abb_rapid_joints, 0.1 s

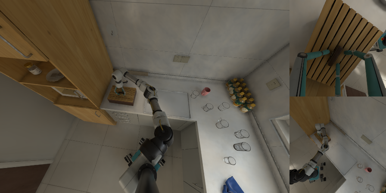R joints 73 38 -57 53 -111 97 64, 681 -312 110, -1 7 -100, -58 81 6, 55, tips 0 -40 199, 27 15 199, -27 16 199. Torso joints 367. Base. Head -46 59. Camera 50 -57 1077, 36 -37 -86, -72 -70 0
MoveAbsJ [72.6,38.2,-56.6,53.2,-111.2,97.0,63.7], vmax, fine, tool0;
g_MoveTo 55.4;
Set_thumb [0.0,-39.6,199.4];
Set_index [27.1,15.5,199.2];
Set_middle [-27.1,16.0,199.2];
Set_torso [366.7];
Set_base [0.0,0.0,0.0];
Set_head [-45.8,58.8];

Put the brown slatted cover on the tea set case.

MoveAbsJ [73.3,38.2,-56.5,53.0,-111.0,97.7,63.7], vmax, fine, tool0;
g_MoveTo 56.1;
Set_thumb [0.0,-40.5,199.6];
Set_index [27.5,15.2,199.1];
Set_middle [-27.0,16.1,199.1];
Set_base [0.1,-0.1,0.0];
